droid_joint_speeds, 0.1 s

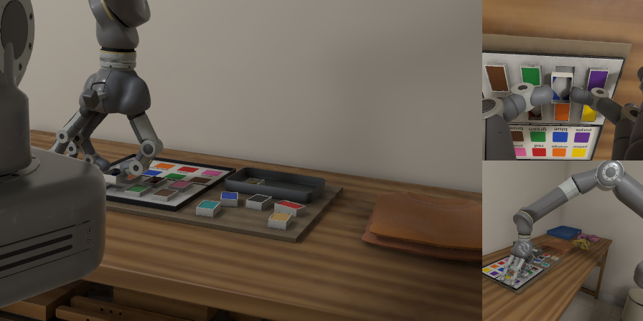R joints -28 52 11 76 -26 61 -83, 603 381 49, 0 2 -100, -31 95 2, 20, tips 0 -24 158, 30 106 170, 0 19 160, -30 106 170. Torso joints 745. Camera -237 -502 374, 78 58 -24, 60 -80 6

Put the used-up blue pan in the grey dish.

[0.23, 0.03, 0.02, -0.15, 0.00, 0.00, -0.26, 0.97, 0.000, 0.000, 0.000, 0.000, 0.000, 0.000, 0.000, 0.000, 0.000, 0.000, 0.000, 0.000, 0.000]
